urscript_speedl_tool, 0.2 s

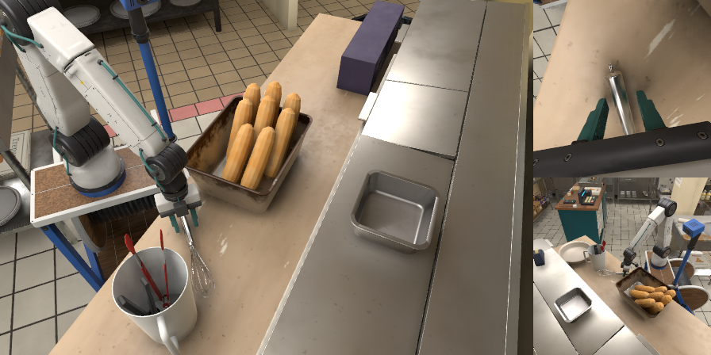R -234 890 583, 6 99 -16, 93 0 37, 42. Camera 912, -1 76 65, 100 1 0

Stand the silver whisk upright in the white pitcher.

speedl(in_tool([-0.001, 0.000, 0.027, 0.00, 0.01, 0.00]), a=5)
rq_move(249)
